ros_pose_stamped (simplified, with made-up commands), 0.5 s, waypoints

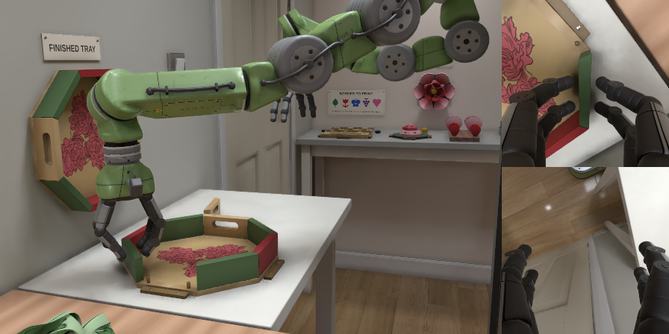R 475 -222 203, 0 0 -100, 34 94 0, 126, tips 18 -74 147, 18 74 147, -18 74 147, -18 -74 147. L 558 514 51, -1 -1 -100, 71 70 -2, 25, tips 18 20 146, 18 -21 146, -18 -21 146, -18 20 146. Base. Camera 77 1211 351, 34 -92 -20, -94 -35 -2
right_pose: {position: {x: 0.4748, y: -0.2216, z: 0.2032}, orientation: {x: 0.174, y: 0.985, z: 0.001, w: 0.001}}
right_gripper: {position: 0.1261}
right_thumb: {thumb_x: 0.0184, thumb_y: -0.0738, thumb_z: 0.1467}
right_index: {index_x: 0.0184, index_y: 0.0737, index_z: 0.1467}
right_middle: {middle_x: -0.0184, middle_y: 0.0737, middle_z: 0.1467}
right_ring: {ring_x: -0.0184, ring_y: -0.0737, ring_z: 0.1467}
left_pose: {position: {x: 0.5583, y: 0.5140, z: 0.0515}, orientation: {x: -0.385, y: -0.923, z: 0.008, w: 0.001}}
left_gripper: {position: 0.0249}
left_thumb: {thumb_x: 0.0184, thumb_y: 0.0197, thumb_z: 0.1457}
left_index: {index_x: 0.0184, index_y: -0.0212, index_z: 0.1460}
left_middle: {middle_x: -0.0184, middle_y: -0.0208, middle_z: 0.1461}
left_ring: {ring_x: -0.0184, ring_y: 0.0203, ring_z: 0.1461}
base: {forward: 0.0000, left: 0.0000, turn_left: 0.000}

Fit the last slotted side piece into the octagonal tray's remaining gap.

right_pose: {position: {x: 0.4744, y: -0.2218, z: 0.2031}, orientation: {x: 0.174, y: 0.985, z: 0.001, w: 0.000}}
left_pose: {position: {x: 0.5577, y: 0.4593, z: 0.0821}, orientation: {x: -0.431, y: -0.902, z: 0.007, w: 0.000}}
left_gripper: {position: 0.0304}
left_thumb: {thumb_x: 0.0184, thumb_y: 0.0233, thumb_z: 0.1466}
left_index: {index_x: 0.0184, index_y: -0.0234, index_z: 0.1460}
left_middle: {middle_x: -0.0184, middle_y: -0.0232, middle_z: 0.1464}
left_ring: {ring_x: -0.0184, ring_y: 0.0241, ring_z: 0.1464}
base: {forward: -0.0002, left: -0.0001, turn_left: 0.000}
